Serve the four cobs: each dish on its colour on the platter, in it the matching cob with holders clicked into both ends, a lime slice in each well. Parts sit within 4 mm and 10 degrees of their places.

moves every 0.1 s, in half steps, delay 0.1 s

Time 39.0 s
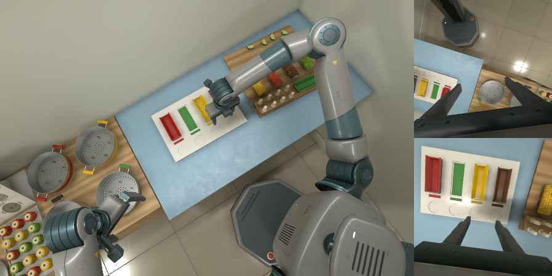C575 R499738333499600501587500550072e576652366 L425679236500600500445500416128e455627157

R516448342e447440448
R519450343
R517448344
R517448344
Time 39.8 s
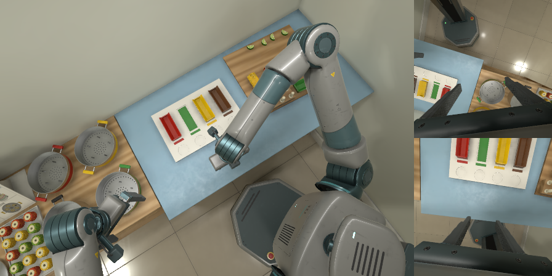C575 R503721282500600501587500550072e558630344 L425679235500600500445500416128e455628157

R515454362
R513464390
R509474423
R506484458
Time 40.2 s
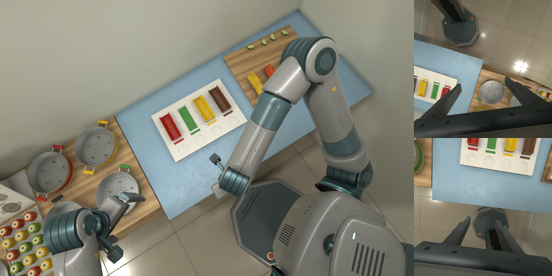C575 R505714260500600501587500550072e550620328 L425679235500600500445500416128e455628157

hold
R503496495
hold
hold
hold
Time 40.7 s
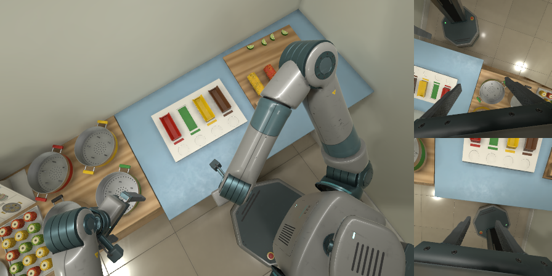C575 R506713257500600500587500550072e549619325 L425679235500600500445500416128e454628157

Re512480484
Re525460465
Re535446448
Re536444444
Re535448440
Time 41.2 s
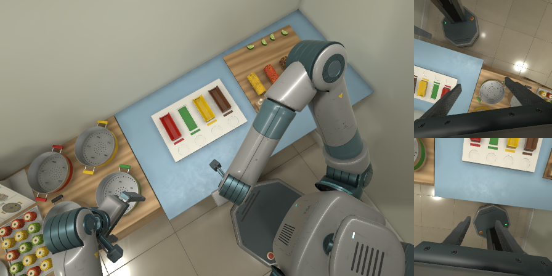C575 R506713257500600500587500550072e552613320 L425679235500600500445500416128e454628157

Re535450437
Re528462447
hold
hold
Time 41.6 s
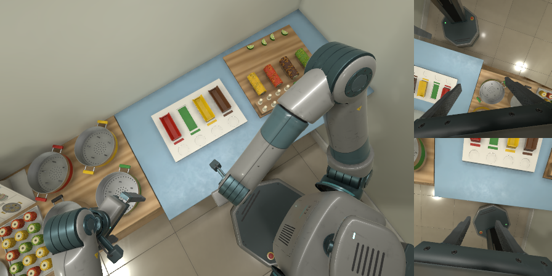C575 R506713256500600500587500550072e558605310 L425679235500600500445500416128e454628157

hold
hold
B500499498
B500495490
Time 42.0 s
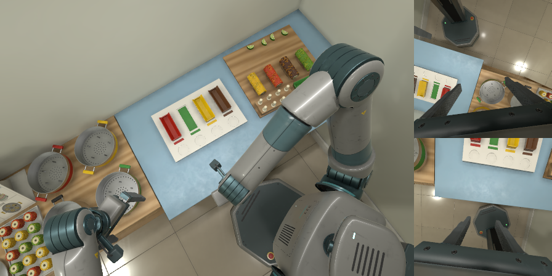C575 R506713257500600500587500550072e559603308 L425679235500600500445500416128e454628157

B499488478
B498481466
B497475455
B496470445
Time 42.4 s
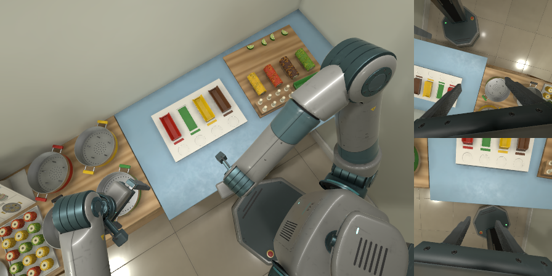C575 R511713264500600501589500545072e568603313 L429679248501600500441501420128e454627169

B496466436
B495462430
B494460425
B494459423
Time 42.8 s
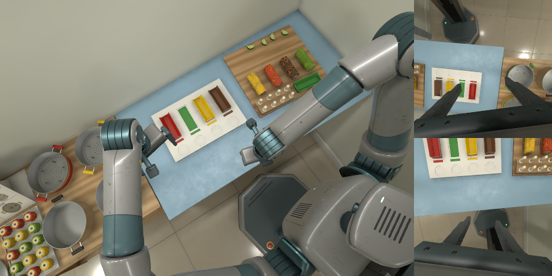C575 R532713288500600500596500527072e597603325 L449679287500600500427500432128e459627204

B494459422
B494459423
B494461427
B495464433
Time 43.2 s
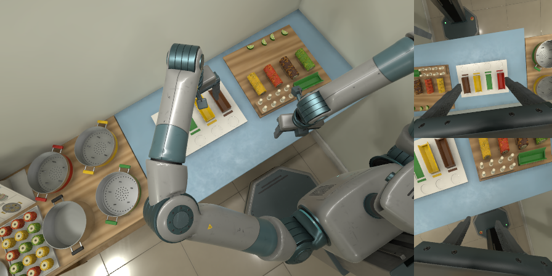C575 R564713311500600500600500504072e635603332 L483679329500600500413500451128e473627246

B496468441
B497473450
B498479460
B499485472
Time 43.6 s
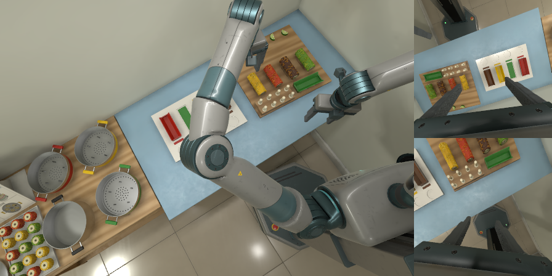C575 R592713324500600500599500486072e666603331 L516679356500600499406500467128e490627276

B499492484
hold
hold
hold
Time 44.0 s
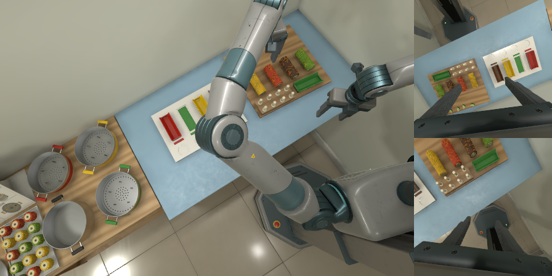C575 R601713327500600500598500481072e675603330 L527679363500600499404500473128e497627285

hold
hold
hold
hold
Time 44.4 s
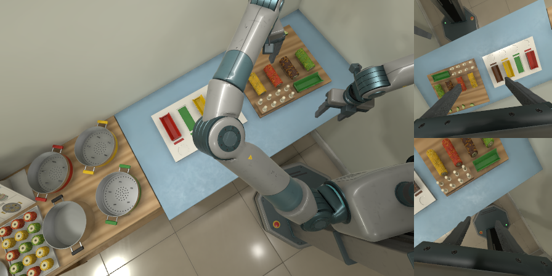C575 R600713326500600500598500481072e674603330 L526679363500600500404500472128e497628285

hold
L511508501500494500500
L527522506500486500500
L553548515500470500500
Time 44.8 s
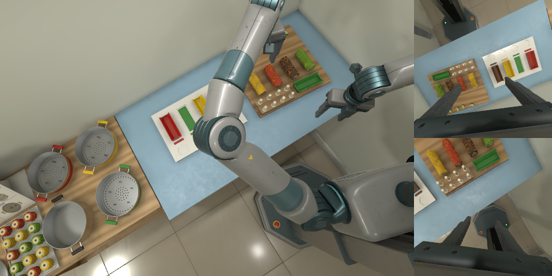C575 R600713326500600500598500481072e674603330 L526679363500600500404500472128e497628285

L574572523500454500500
L593594530500442500500e539496551
L605606535500434500500
L613610534500432500500
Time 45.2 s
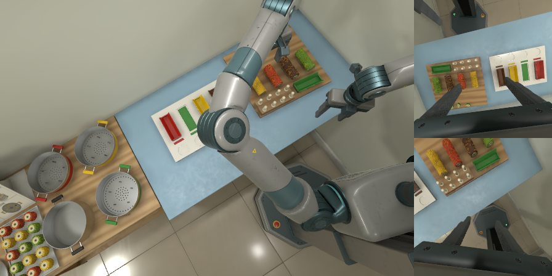C575 R600713326500600500598500481072e675603330 L536690366500600500413500451128e500628290

L614614536500430500460e567502574
L614614536503428500460e568512581
L614614536503428500468e565528587
L614614536502428499500e571534590
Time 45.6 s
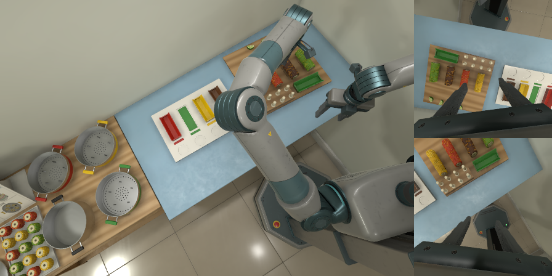C575 R600713326500600500598500481072e674604330 L554709373499600499439499421088e511627301

L615614537502428499500
L616612539502428499500e592538590
L622606539503428500500e592550590
L628596542503428500500
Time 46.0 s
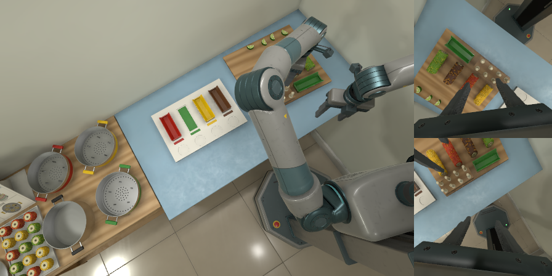C575 R600713326500600500598500481072e674603330 L573728379499600499477499403076e524632316

L633586543502428499500
L633570543502432499500
L626556541502438499500
L601538534503452500500
